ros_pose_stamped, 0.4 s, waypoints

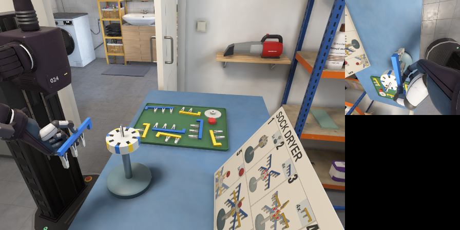R 471 -323 241, 58 81 -8, -7 -4 -100, 3, tips 16 26 90, 17 46 92, 6 38 53, -8 36 47, -18 35 43. Base. Camera 827 -669 556, -28 81 -52, 95 33 -1
pose: {position: {x: 0.4705, y: -0.3233, z: 0.2405}, orientation: {x: -0.694, y: 0.236, z: -0.196, w: 0.651}}
gripper: {position: 0.0032}
thumb: {thumb_x: 0.0157, thumb_y: 0.0260, thumb_z: 0.0903}
index: {index_x: 0.0172, index_y: 0.0460, index_z: 0.0919}
middle: {middle_x: 0.0055, middle_y: 0.0376, middle_z: 0.0526}
ring: {ring_x: -0.0085, ring_y: 0.0357, ring_z: 0.0473}
little: {little_x: -0.0183, little_y: 0.0355, little_z: 0.0428}
base: {forward: 0.0000, left: 0.0000, turn_left: 0.000}

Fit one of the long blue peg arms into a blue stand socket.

pose: {position: {x: 0.4703, y: -0.3302, z: 0.2392}, orientation: {x: -0.687, y: 0.252, z: -0.193, w: 0.654}}
gripper: {position: 0.0000}
thumb: {thumb_x: 0.0156, thumb_y: 0.0291, thumb_z: 0.0893}
index: {index_x: 0.0163, index_y: 0.0415, index_z: 0.0894}
middle: {middle_x: 0.0055, middle_y: 0.0373, middle_z: 0.0531}
ring: {ring_x: -0.0084, ring_y: 0.0357, ring_z: 0.0470}
little: {little_x: -0.0181, little_y: 0.0355, little_z: 0.0428}
